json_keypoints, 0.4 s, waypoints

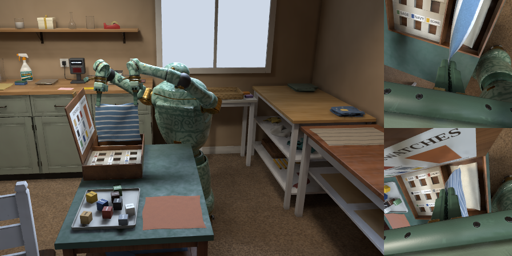R 621 -275 300, 28 3 -96, -84 -48 -26, 3. L 519 -90 304, 22 13 -97, -84 -48 -26, 3. Base. Camera 2140 999 834, -86 -39 -33, -41 91 1
{"right": {"points": [587.0, -277.8, 415.4, 630.7, -269.0, 303.4, 611.5, -280.1, 297.3]}, "left": {"points": [492.8, -105.1, 420.2, 509.7, -95.1, 301.2, 528.9, -84.1, 307.1]}, "base": [0.0, 0.0, 0.000]}

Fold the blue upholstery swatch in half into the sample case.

{"right": {"points": [552.8, -297.5, 388.6, 594.9, -289.4, 275.8, 573.0, -302.0, 269.7]}, "left": {"points": [460.4, -125.0, 392.2, 473.1, -117.2, 272.4, 494.4, -105.0, 278.1]}}
